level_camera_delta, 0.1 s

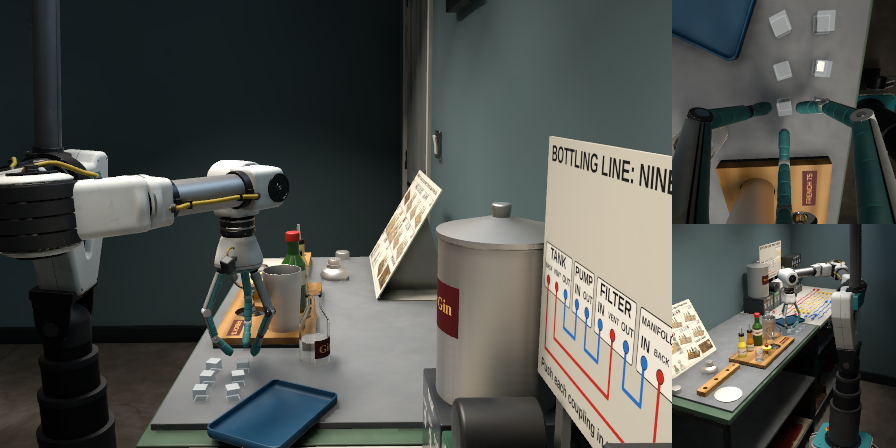R -169 425 1040, 0 100 0, -83 0 55, 37, tips 0 -25 199, 21 12 199, -21 13 199. Base. Camera 481, 0 19 98, 100 2 0

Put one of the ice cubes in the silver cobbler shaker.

R499504500500492500501t500500500i500500500m500500500 B500500500
